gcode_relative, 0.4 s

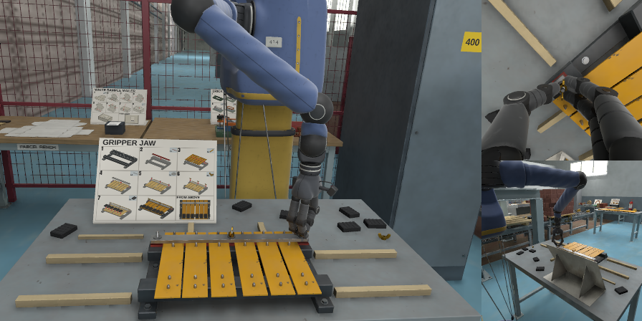R 752 -75 95, 0 0 -100, 66 -75 0, 5, tips 0 -14 176, 15 13 178, -15 13 178. Base. Camera 1698 -451 607, -94 17 -30, 17 98 5

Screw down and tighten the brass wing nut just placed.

G91 G1 X0.7 Y0.4 Z0.3 A0.1 B0.1 C-10.6 S0.0
M100 (thumb) 0.0 12.5 -7.4
M100 (index) 0.0 -13.4 -6.8
M100 (middle) 0.0 -13.1 -6.9
